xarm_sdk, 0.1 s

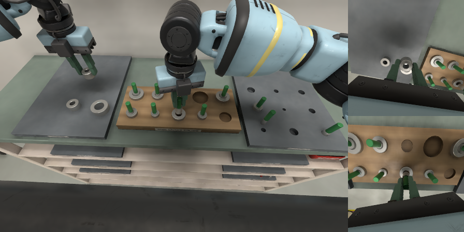R 466 1 95, 1 0 -100, 26 -96 0, 14. L 549 291 134, 1 1 -100, 3 -100 -1, 32. Base. Head 3 56. Camera 185 3 438, 56 2 -83, 4 -100 0
right.set_servo_cartesian([465.8, 1.0, 95.3, 179.8, -0.4, 15.3])
right.set_gripper_position(109)
left.set_servo_cartesian([548.6, 291.1, 134.1, -179.7, -0.9, 1.6])
left.set_gripper_position(250)
base.move(0.0, 0.0, 0.0)
head.move(2.6, 56.0)

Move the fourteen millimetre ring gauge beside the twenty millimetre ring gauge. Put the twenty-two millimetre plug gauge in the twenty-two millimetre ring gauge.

right.set_servo_cartesian([465.8, 1.0, 88.3, 179.9, -0.4, 15.3])
right.set_gripper_position(0)
left.set_servo_cartesian([548.5, 291.1, 134.5, -179.6, -0.9, 1.6])
left.set_gripper_position(0)
base.move(-0.1, 0.2, 0.0)
